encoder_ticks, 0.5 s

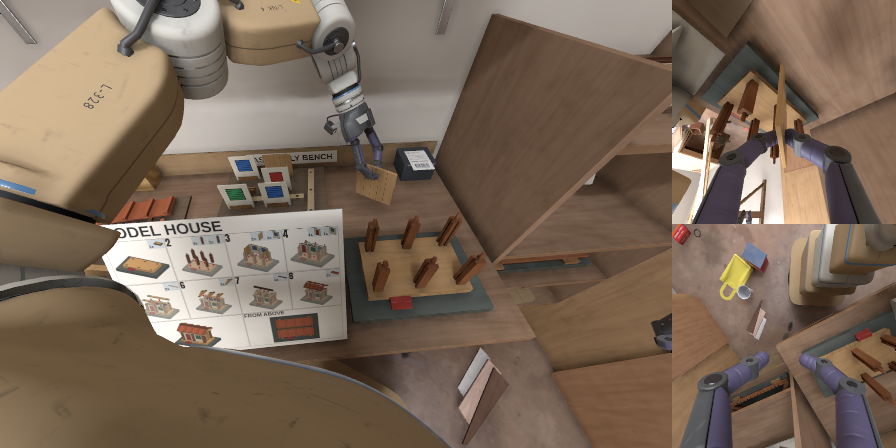R joints 145 45 -111 126 -84 41 77, 293 -294 288, -1 0 -100, 1 100 0, 34, tips 0 -25 146, 0 26 147. L joints 113 13 -119 53 -60 55 -45, 510 127 229, -6 -49 -87, 99 -14 0, 0, tips 0 6 144, 0 -8 145. Torso joints 535. Base. Head 25 50. Camera 90 32 550, 58 27 -77, 42 -91 0
3699,2557,780,3482,1095,2516,2919,34,0,-25,146,0,26,147,3329,2193,691,2648,1370,2676,1541,0,0,6,144,0,-8,145,535,0,0,2048,2332,2617

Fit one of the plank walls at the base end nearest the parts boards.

3700,2557,780,3482,1095,2516,2920,34,0,-26,146,0,25,147,3463,2013,479,2665,1498,3002,1355,0,0,-17,130,0,28,120,535,0,0,2048,2330,2617
